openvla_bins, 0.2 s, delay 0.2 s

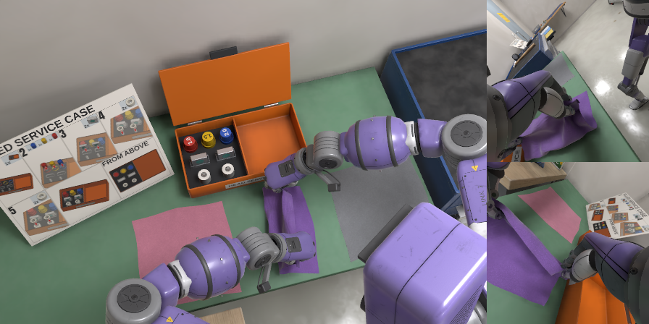R 94 65 1322, 0 28 96, -97 22 -7, 0, tips 14 39 125, 23 50 126, 8 49 125, -10 43 55. L 131 234 1247, 2 32 95, -97 23 -6, 0, tips 15 -39 125, 22 -52 126, 3 -50 127, -13 -47 122. Base. Camera 1300, -3 -41 -91

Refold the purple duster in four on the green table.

134 130 135 128 128 128 0 128 128 128 128 128 128 128 128 128 128 128 128 133 132 135 128 130 127 0 128 128 128 128 128 128 128 128 128 128 128 128 128 128 128
